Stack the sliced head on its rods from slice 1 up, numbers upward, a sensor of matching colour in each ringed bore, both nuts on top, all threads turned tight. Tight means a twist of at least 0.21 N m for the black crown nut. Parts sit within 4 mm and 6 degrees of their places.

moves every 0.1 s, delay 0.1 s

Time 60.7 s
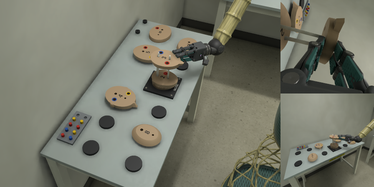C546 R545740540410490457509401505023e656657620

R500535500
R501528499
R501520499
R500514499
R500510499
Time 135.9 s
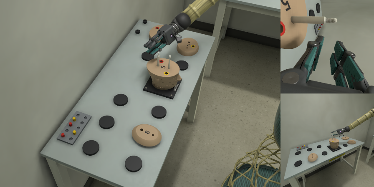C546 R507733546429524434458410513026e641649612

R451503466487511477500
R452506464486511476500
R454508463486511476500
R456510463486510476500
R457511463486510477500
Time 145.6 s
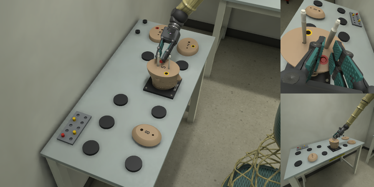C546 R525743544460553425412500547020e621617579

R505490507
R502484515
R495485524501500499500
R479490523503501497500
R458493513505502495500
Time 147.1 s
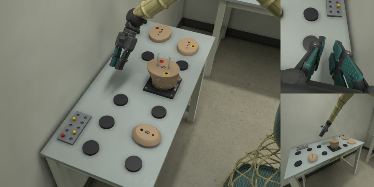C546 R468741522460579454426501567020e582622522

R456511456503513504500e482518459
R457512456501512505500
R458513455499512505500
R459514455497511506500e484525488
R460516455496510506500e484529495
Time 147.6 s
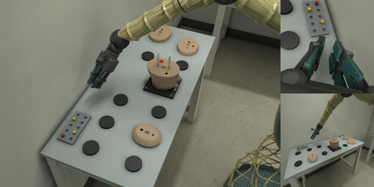C546 R444748498446576465442496581020e573635505

R461518457494509506500e484534492
R463521457494508506500e483539496
R466524459495507506500e484541498
R474525469495506505500
R485523481
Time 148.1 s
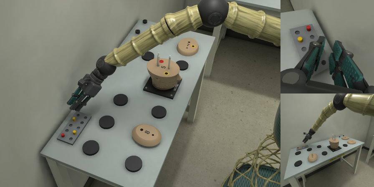C546 R425760476435568466454500589020e564656500

R493516491
R498507497499501501500
hold
hold
hold
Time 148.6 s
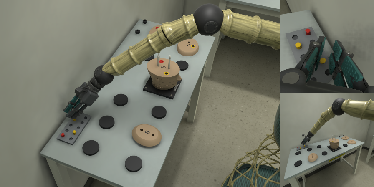C546 R423764474434567466455501589020e563660500

R500507500
R500513500
R500515500
R500513500
R500507500
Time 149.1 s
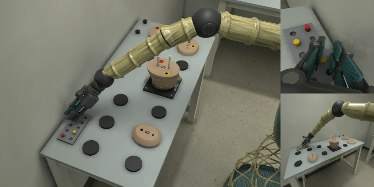C546 R423770474434567466455501589020e561665501

hold
hold
hold
R500500499500500500479
hold
hold
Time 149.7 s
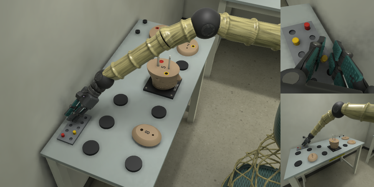C546 R423770474434567466455501589014e561665501

hold
R501496500
R501491500
R504484501
R511479503
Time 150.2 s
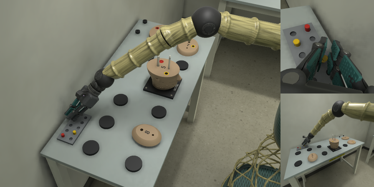C546 R423768474434567466455501589013e562664501

R522475509
R538476516
R543479517499502500500
R538485514499506500500
R533490511500508499500
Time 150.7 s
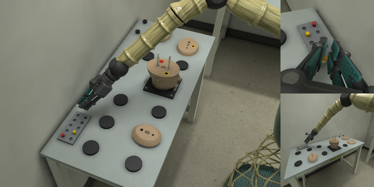C546 R440755480432566469458500591013e570645519

R533491511500510498500e519494555
R541487516500515499500e523496558
R550484520500520500500e527494555
R553483521500522500500e526489541
R552484520500523500500e523483525
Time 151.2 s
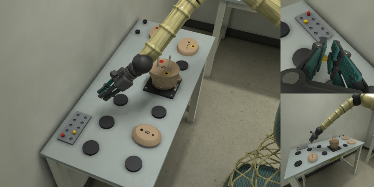C546 R463748489426567489486501599013e582641552

R552485520500525500500e520479513
R553487522500525499500e518477506
R553487523500525499500
R553488524501525499500
R553489524501525499500
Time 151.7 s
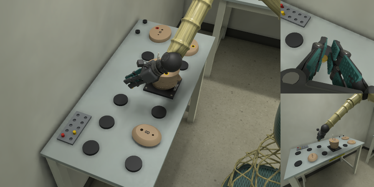C546 R493740501429567522530502595013e594630562

R553490524501524499500
R554491526501523499500
R552494527500520499500e517483503
R548499528500514499500e519487510
R541503528501509499500e518494516
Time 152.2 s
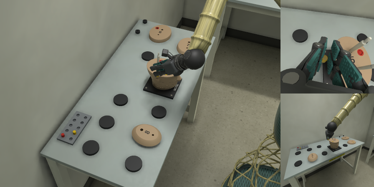C546 R524735516443567548565501576013e606619566

R524509524
R509512517
R501509508500501499500
hold
hold
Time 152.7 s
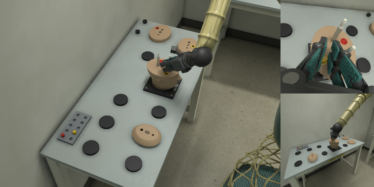C546 R531739524446567551568500573013e609620571

hold
R500501500
R500502500
R500504501
R500505501
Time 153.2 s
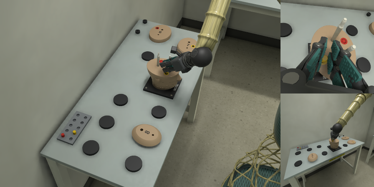C546 R531739524446567551568500573013e609620571

R500505500
R500505499
R500505499
R500505500
R500505500
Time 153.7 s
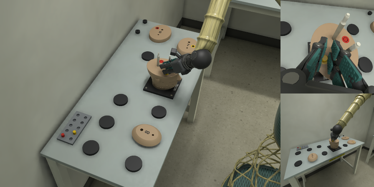C546 R531742524446567551568500573013e607622571

hold
hold
R500500500
hold
hold
hold
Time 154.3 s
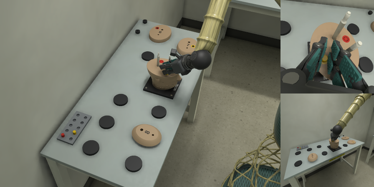C546 R531743524446567551568500573013e607623571

R500500499500500500510
R500500499500500500507
hold
hold
R500500500
R503495498
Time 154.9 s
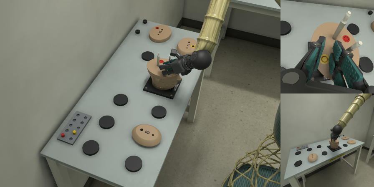C546 R531743524446567551568500573020e607623571

R507489494
R513487492
R517490493500500499500
R518493498501500497500
R517496502502500496500
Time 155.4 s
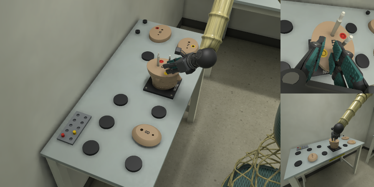C546 R537738521446568550568499573020e611618571

R510498502501500497500
R503499500
hold
hold
R510499505502499496540
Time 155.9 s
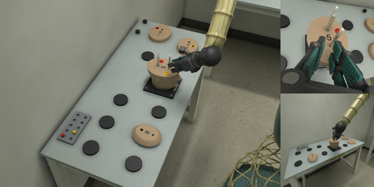C546 R541737522449569551568496573020e612617571

R522498512503499491540
R532499524503498486540
R537503535504496480540
R535507546503495476540
R530510552501494473540
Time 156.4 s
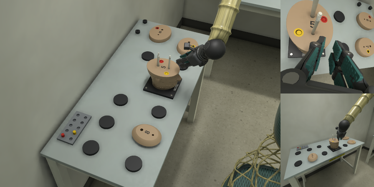C546 R555738535465577553560475576028e627613580

R524513556498492472532e538512536
R519515557494491473500e537519538
R516517558491490474500e537525539
R513518557488488476500
R510519557484486481500
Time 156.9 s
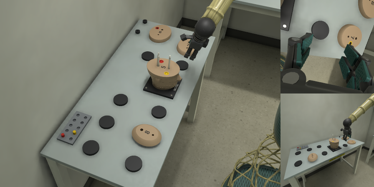C546 R567746565499591541527461588070e648625601

R507520557482485486500
R506522557481484491500
R503523555482483497500
R502524553485483503500
R501523548488485506500
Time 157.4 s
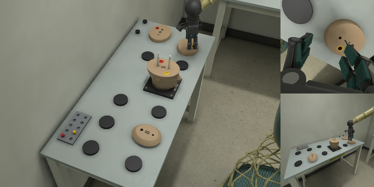C546 R570757594509599511496490599070e666644617

R500520534493490506500
R499516520498494504500
R499508507
R499501500
hold
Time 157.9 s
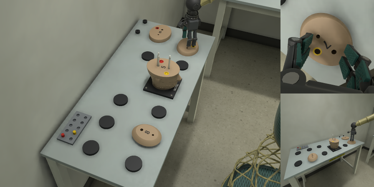C546 R570767611501600499479502598070e677657624

hold
hold
hold
R500500500
hold
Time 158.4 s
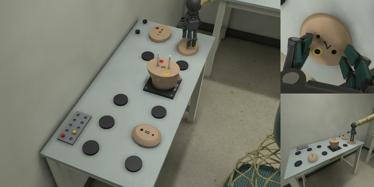C546 R570767611501600499480501598070e677657624

R500500499
hold
hold
R500499499
R500502499
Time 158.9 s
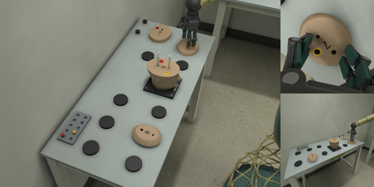C546 R570767611501600499480501598070e677657624

R500509498
R500513499
R500511499
R500508499
R500506499
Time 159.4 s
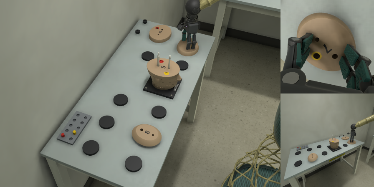C546 R570772610501600499480501598070e674659624

R497505497
R493505492
R488505487
R485505482
R484505481
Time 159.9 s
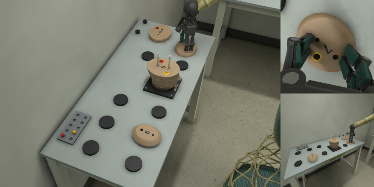C546 R565772605500600500480501598071e668657622

R485505483
R489505488
R495505494
hold
hold
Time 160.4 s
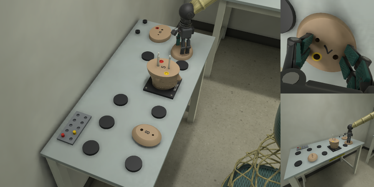C546 R560772600500600500480501598071e662655621

R500499499499500500504
R499493499
R493485503
R485479507501500501500
R476482514506499506500
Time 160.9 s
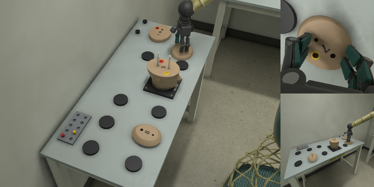C546 R558768601500600499480501598075e662654621

R471488520511499513500
R474491520515497519500e509497501
R480493517518495522500e517500504
R484494514517491523500e522505506
R484494512516488523500e520502504
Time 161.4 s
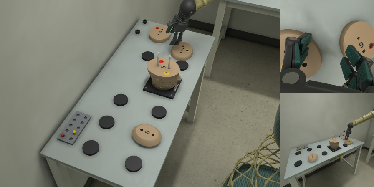C546 R544762612466591524477467592075e667652621

R485495512515484522500e522508506
R486495511514480521500e530525512
R487496512512476518500
R488497513511473514500
R488497512509471508500
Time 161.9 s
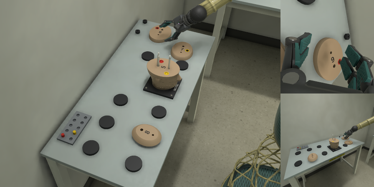C546 R536760620428566521462437568075e679662625

R488497511508469503500
R490496509507473499500
R493497507506479496500
R493497506505483494500e454457474
R493498507504484492500e453466473
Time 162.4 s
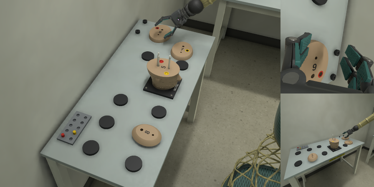C546 R531759625425566496438432539075e667645618

R494500509505483489500e448470470
R494500512506483487500e447476469
R494501514506484483500e445483468
R493502515508484478500e440491465
R491501516511484475500e434497461
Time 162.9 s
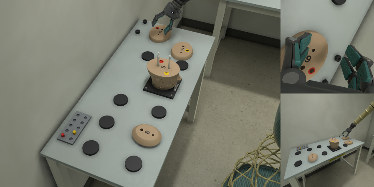C546 R528759631447583482415448508075e640631602

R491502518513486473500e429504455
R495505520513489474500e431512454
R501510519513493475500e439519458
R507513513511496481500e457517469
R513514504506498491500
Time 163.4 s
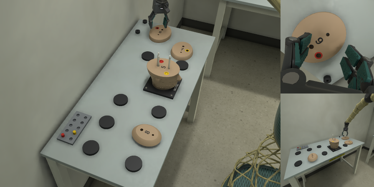C546 R526763642495600496402494481075e605635581

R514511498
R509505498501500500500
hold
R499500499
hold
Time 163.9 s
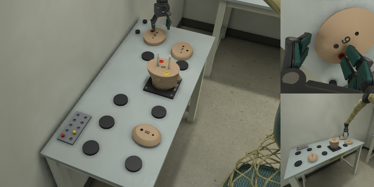C546 R530767642499600499402499480075e601636577

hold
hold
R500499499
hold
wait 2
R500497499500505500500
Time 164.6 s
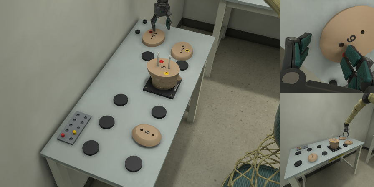C546 R530767642499600499402499480075e601636577

R500494499500512500500
R499492497500520500500
R497492496500526500500
R496493496500530500500
R496494496500532500500
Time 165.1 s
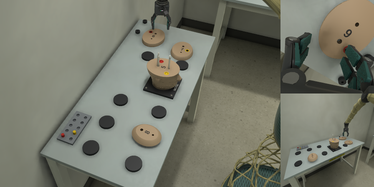C546 R530764641499600499400499509075e598635573

R496495495500532500500
R495496494501531500500
R495497494501531500500
R495497494500532500500
R495498495500531500500
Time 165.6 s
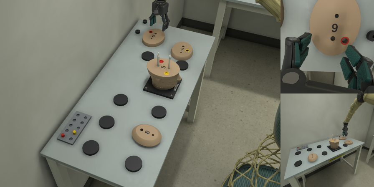C546 R527761638499600500428499570075e590635561

R494499495500531500500
R494500494500532500500
R495500493500532500500
R495500494500531500500
R495501495500531500500
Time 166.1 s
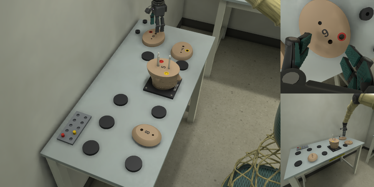C546 R524761636499600500476500597075e584638553

R495503494500531500500
R495503494500531500500
R495503495500532500500
R495505495500532500500
R496507496500530500500
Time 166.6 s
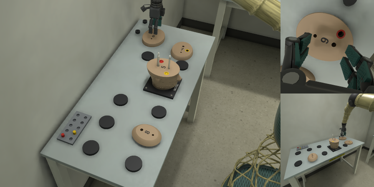C546 R521763633499600500543501590075e576645544

R497507497500527500500
R499507498500521500500
R499505499500514500500
R500503499500507500500
hold
